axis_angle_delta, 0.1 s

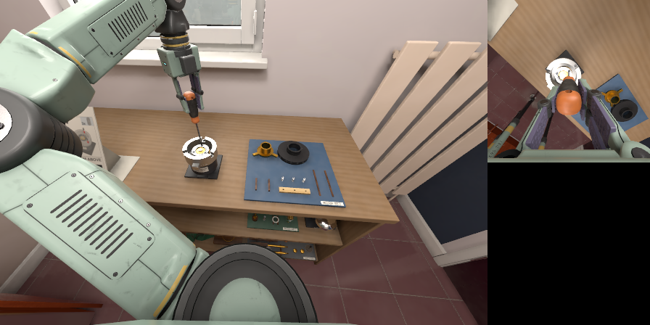R 701 168 268, 0 0 -100, 71 -70 0, 31. Base. Camera 235 1 520, 67 1 -74, 1 -100 0

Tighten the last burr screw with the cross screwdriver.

position: 0.1 -0.1 0.0; rotation: 0.00 0.00 1.00 29.5; gripper: 2.1
base: 0.0 0.0 0.0
